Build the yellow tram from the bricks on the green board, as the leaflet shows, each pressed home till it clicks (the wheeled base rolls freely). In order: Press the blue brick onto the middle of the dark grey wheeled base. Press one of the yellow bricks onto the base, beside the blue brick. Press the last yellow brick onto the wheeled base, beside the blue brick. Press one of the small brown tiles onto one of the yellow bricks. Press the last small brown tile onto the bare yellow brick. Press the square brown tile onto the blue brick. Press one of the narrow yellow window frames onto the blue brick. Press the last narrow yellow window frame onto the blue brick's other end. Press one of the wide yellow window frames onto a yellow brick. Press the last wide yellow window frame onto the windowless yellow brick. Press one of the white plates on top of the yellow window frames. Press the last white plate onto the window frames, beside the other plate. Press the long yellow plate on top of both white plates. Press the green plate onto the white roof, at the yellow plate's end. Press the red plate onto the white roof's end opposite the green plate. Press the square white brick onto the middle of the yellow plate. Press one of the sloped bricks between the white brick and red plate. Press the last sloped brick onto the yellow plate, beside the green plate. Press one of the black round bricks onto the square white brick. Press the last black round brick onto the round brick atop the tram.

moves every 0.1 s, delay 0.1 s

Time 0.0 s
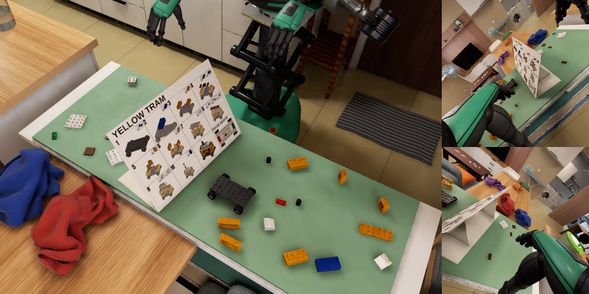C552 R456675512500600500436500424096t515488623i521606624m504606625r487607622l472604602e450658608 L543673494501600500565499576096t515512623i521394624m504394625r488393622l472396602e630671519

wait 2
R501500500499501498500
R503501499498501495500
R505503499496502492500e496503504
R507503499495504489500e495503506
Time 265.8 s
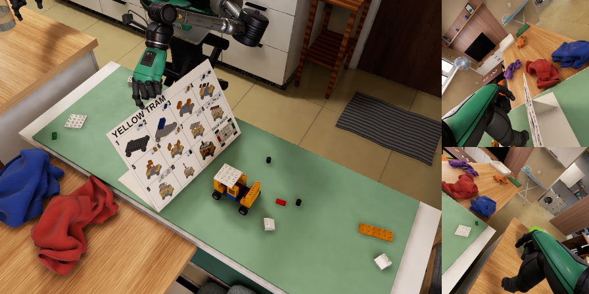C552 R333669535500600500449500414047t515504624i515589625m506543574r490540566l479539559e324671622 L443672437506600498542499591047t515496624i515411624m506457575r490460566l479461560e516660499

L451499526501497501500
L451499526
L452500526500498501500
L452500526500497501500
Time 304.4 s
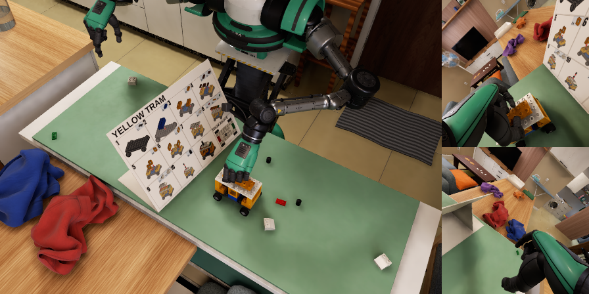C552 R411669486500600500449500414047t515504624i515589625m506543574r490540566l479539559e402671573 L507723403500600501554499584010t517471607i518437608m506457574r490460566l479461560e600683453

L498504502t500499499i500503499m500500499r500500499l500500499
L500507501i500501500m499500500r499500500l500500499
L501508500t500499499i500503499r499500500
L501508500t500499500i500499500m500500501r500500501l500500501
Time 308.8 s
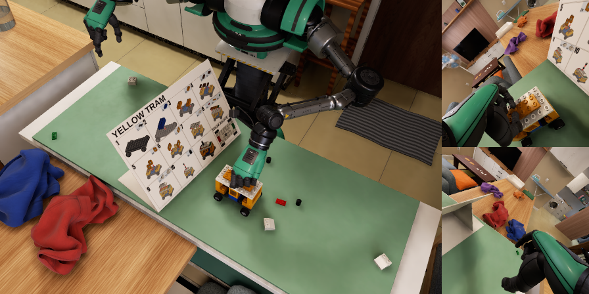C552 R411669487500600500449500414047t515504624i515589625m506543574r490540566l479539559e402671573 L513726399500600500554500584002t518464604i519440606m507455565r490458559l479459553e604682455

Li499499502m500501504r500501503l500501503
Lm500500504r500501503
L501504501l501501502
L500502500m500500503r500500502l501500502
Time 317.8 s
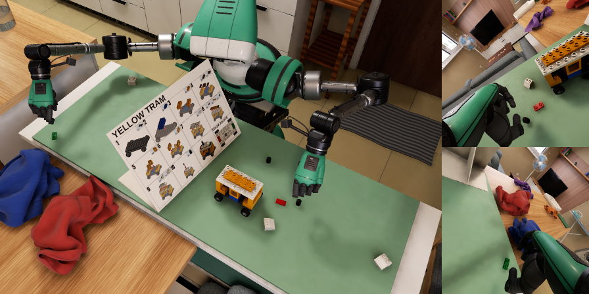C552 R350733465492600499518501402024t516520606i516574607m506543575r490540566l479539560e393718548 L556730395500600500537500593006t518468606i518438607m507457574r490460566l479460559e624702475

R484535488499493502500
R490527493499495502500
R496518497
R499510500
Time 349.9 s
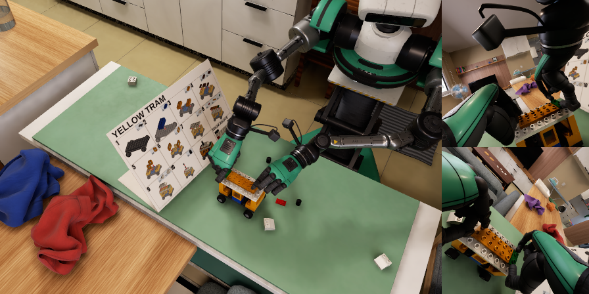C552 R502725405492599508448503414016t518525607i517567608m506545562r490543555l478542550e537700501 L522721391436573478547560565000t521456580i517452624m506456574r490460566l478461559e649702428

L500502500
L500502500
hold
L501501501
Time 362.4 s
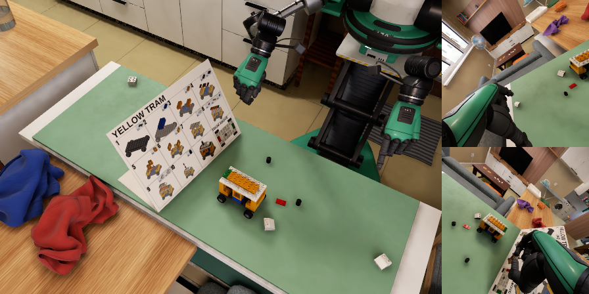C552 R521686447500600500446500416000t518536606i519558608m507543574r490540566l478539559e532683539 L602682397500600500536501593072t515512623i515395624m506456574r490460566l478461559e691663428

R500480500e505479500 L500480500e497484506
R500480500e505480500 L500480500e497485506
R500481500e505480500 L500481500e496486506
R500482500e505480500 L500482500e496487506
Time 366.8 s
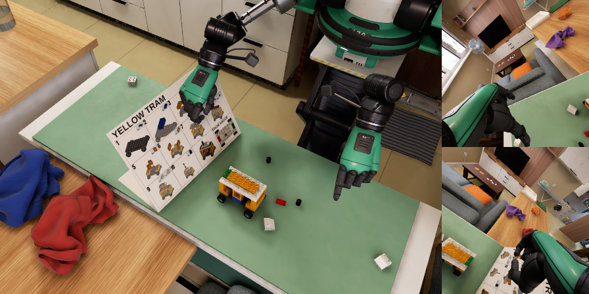C552 R486673415500600501446501416000t518536606i519558608m507543574r490540566l478539559e502669507 L565674367500600500536500593051t514498626i515409626m506456574r490460566l478461559e653658402

L493523510i500506491
L492525511t500513498i500511484
L492527511i501511484
L492528512i501510490
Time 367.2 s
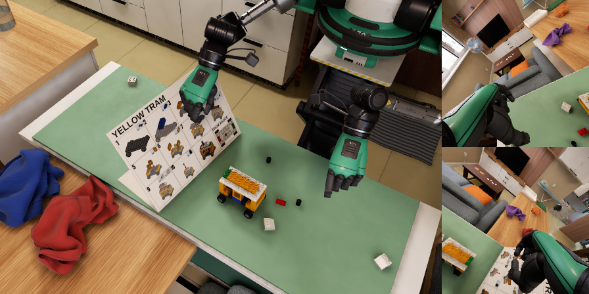C552 R486673415500600501446501416000t518536606i519558608m507543574r490540566l478539559e502669507 L562685372500600501536500593053t515506625i515421611m506456574r490460566l478461559e652663404

L492528512i501510497
L492528512i501509499
L492527511e497509504
L492528512t500497501i500501499e497509504
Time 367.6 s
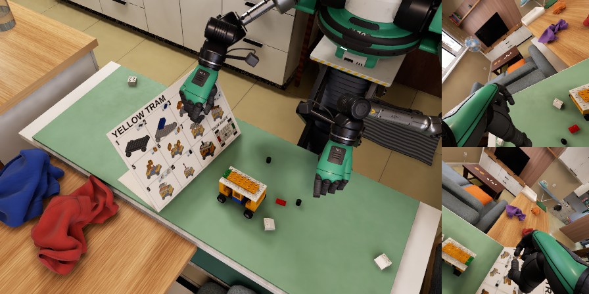C552 R486673415500600501446501416000t518536606i519558608m507543574r490540566l478539559e502669507 L558697377500600500536500593050t515509624i517431608m506456574r490460566l478461559e651668406

L492528512t500490502i500503498m500500499r500499499l501499499e496510506
L492528512t500495500i500502500m501500500r500499500l501500500e495511507
L492528511t500492500e495511507
L492529512t500494497m500500501l500500501e494512507
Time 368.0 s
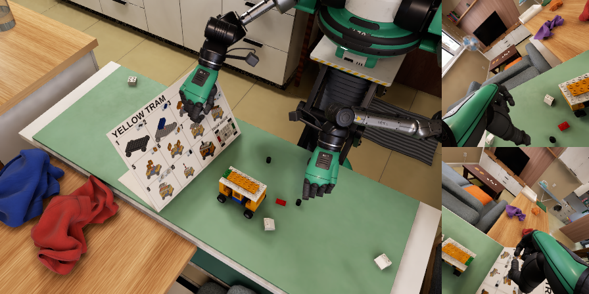C552 R486673415500600501446501416000t518536606i519558608m507543574r490540566l478539559e502669507 L555710382500600501536500593042t515501625i517433607m507456574r490459566l479461559e649673409

L492528512t500492494e494511507
L492527512t500493491e493510507
L492527512t501489485
L492528511t501487486
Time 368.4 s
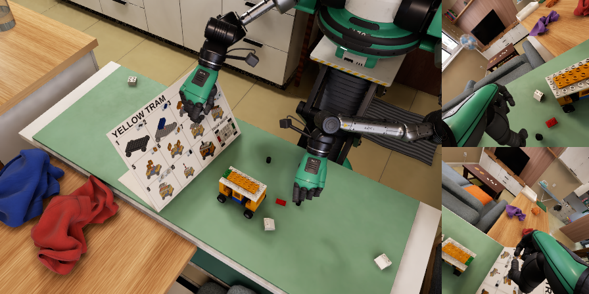C552 R486673415500600501446501416000t518536606i519558608m507543574r490540566l478539559e502669507 L551722387500600500536500593030t515490616i517433608m506456574r490459566l478461560e647677412

L492528511t501489491
L493528510t501491496
L493527510t501496499
L494525509t500497500
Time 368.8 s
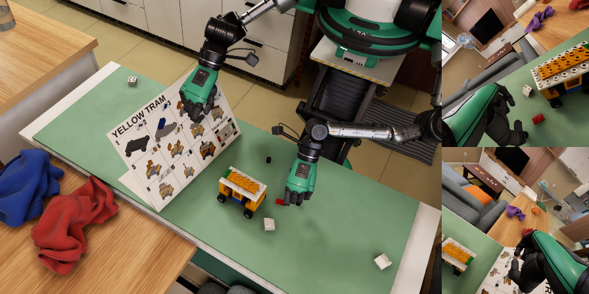C552 R486673415500600501446501416000t518536606i519558608m507543574r490540566l478539559e502669507 L548734392500600500536500593017t517477606i517433608m506456574r490459566l478461560e643682416

L495522508t500497500
L497520505499499500500t500496500
L497516504t501497499i501504499m500500499r500500499l501500499e496502503
L498513502500500500500t501499500i500501500m500500499r500501500l501500500
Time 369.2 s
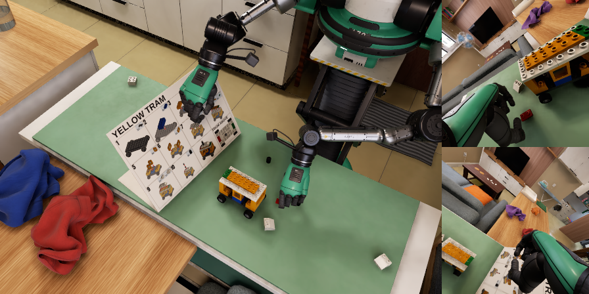C552 R486673415500600501446501416000t518536606i519558608m507543574r490540566l478539559e502669507 L546743394500600500536500593014t517474606i517434608m506456574r490459566l479461560e641685419

L500510501t500498499i500502499
L500505501t500499500i500498500m500500501
Lm500500501
L500500500
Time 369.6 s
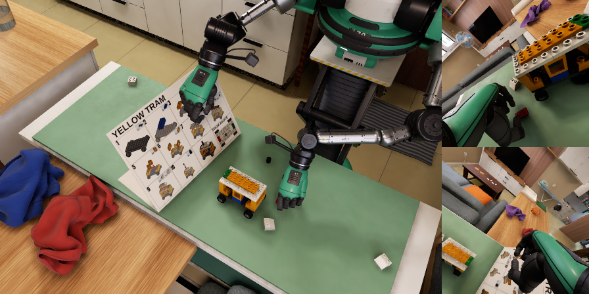C552 R486673415500600501446501416000t518536606i519558608m507543574r490540566l478539559e502669507 L546746394500600500536500593012t517472606i518434607m506457574r490460566l479461560e640685420

hold
hold
L500501502500501500500
L500503503500502500500
L500505503500503500500
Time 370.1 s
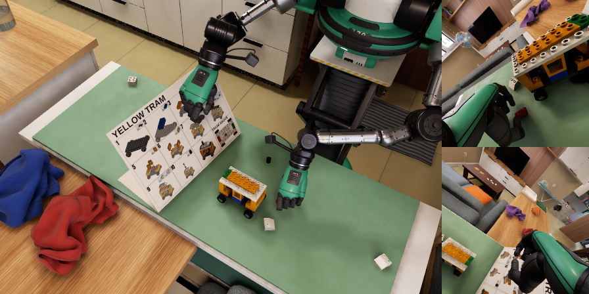C552 R486673415500600501446501416000t518536606i519558608m507543574r490540566l478539559e502669507 L546747395500600500537500593012t517472606i518433607m506457574r490460566l479461560e641685420

L500505501
L500505500
L499504500
L500504501
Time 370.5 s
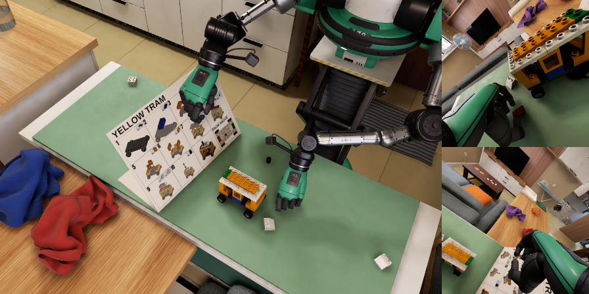C552 R486673415500600501446501416000t518536606i519558608m507543574r490540566l478539559e502669507 L546749395500600500539500592012t517472606i518433607m506457574r490460566l479461560e640686420

L500503501
L500503500
L500502500
L500502500
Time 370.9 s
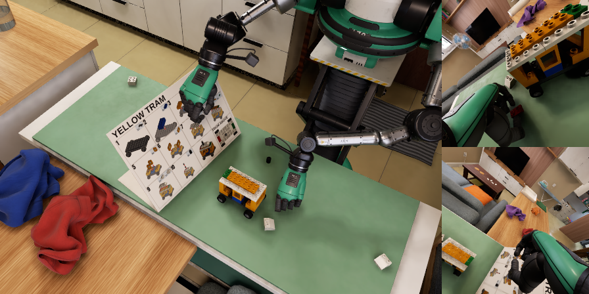C552 R486673415500600501446501416000t518536606i519558608m507543574r490540566l478539559e502669507 L546750396500600500539500592012t517472606i518433607m506457574r490460566l479461560e640686421

L500502499
hold
L500501500
L500502501
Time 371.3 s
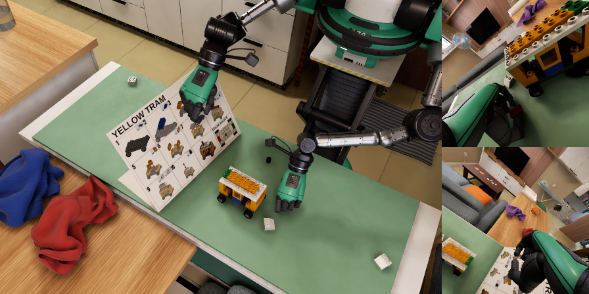C552 R486673415500600501446501416000t518536606i519558608m507543574r490540566l478539559e502669507 L546751395500600500539500592012t517472606i518433607m506457574r490460566l479461560e640686421

L501502500
L501502500
L500503500i499500501
L500500500
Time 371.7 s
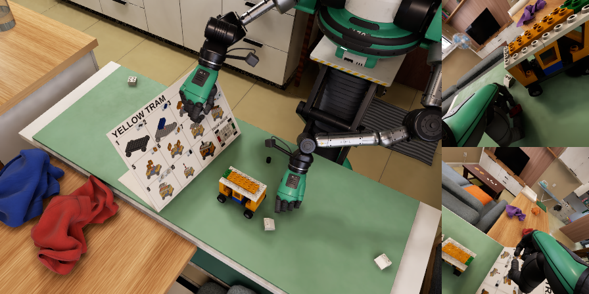C552 R486673415500600501446501416000t518536606i519558608m507543574r490540566l478539559e502669507 L546752395500600500539500592012t517472606i518434607m506457574r490460566l479461560e640687421

Lt500501501
hold
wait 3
Lt500498500i500502501
L501501500t500495500i500505501
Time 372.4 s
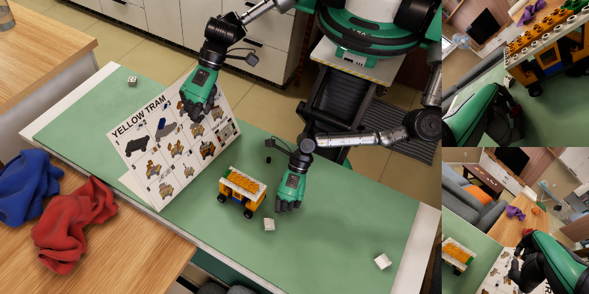C552 R486673415500600501446501416000t518536606i519558608m507543574r490540566l478539559e502669507 L546751395500600500539500592012t517473607i517434608m506457574r490460566l479461560e640687421

hold
Li500505500
Li501505500
Lt500498500i500505500
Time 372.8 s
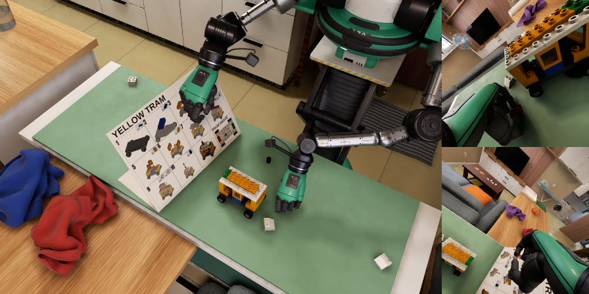C552 R486673415500600501446501416000t518536606i519558608m507543574r490540566l478539559e502669507 L546751395500600500539500592005t517468607i518439608m506457574r490460566l479461560e640687421

L500500501i500505500
L500498502t500501499i500502499
L500494502t501497497i501504497m500500498r500499498l500500498
L500491500t501493496i501507495m500500497r500500497
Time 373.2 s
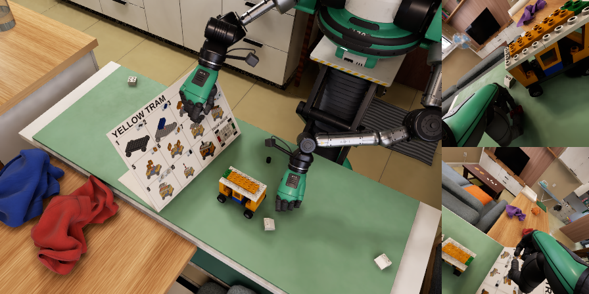C552 R486673415500600501446501416000t518536606i519558608m507543574r490540566l478539559e502669507 L546750396500600500539500592004t517468606i518441608m506457574r490460566l479461559e640686421

L500488499t501491496i501507496m500500497l501500497
L500488500t501491496i502509496m500500497r500500497
L500492500m500500497r500500497l501499497
Lm500500497r500500497
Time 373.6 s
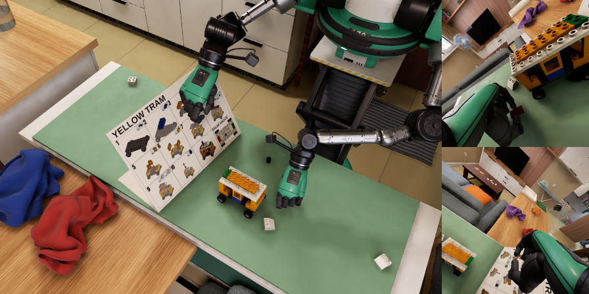C552 R486673415500600501446501416000t518536606i519558608m507543574r490540566l478539559e502669507 L546746395500600500539500592004t518467607i519441608m506456570r490460562l479461556e641686420

Lm500500497r500500497l500500498
Lt501490495m500500497r500500497l500500498
L500499501
L501493504500498500500m500500497r500499497l500499498
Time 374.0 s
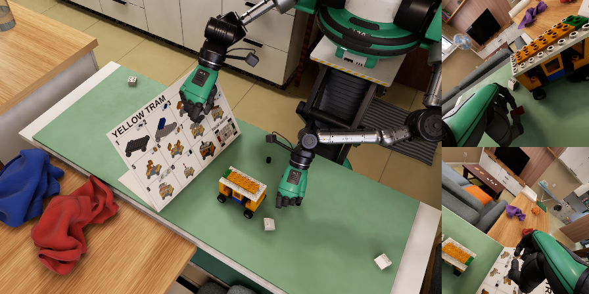C552 R486673415500600501446501416000t518536606i519558608m507543574r490540566l478539559e502669507 L546746395500600500539500592003t518467607i519441608m506456566r490460559l479460553e641686420

L502488509501495501500
L502489518501491503500
L503493527502486504500m500499498r500499499l500499499
L504498533502483504500
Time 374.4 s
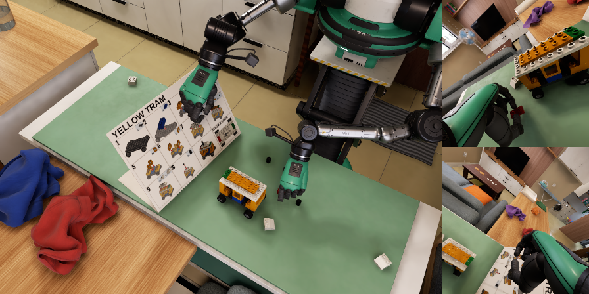C552 R486673415500600501446501416000t518536606i519558608m507543574r490540566l478539559e502669507 L546742403496600502526499597004t518467607i519441608m506456564r490459557l478459552e641688422

L505502533502482504500e495511514
L504506530501484504500r499498499
L504510524501486504500
L502514516501491502500
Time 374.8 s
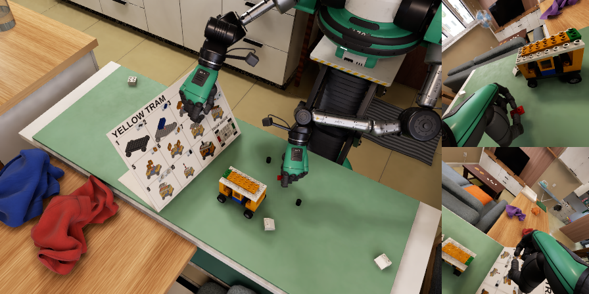C552 R486673415500600501446501416000t518536606i519558608m507543574r490540566l478539559e502669507 L548744415489599502502498600004t518467607i519441608m506455563r490457556l478458551e639693428

L501514507501495501500
L500509502
hold
hold
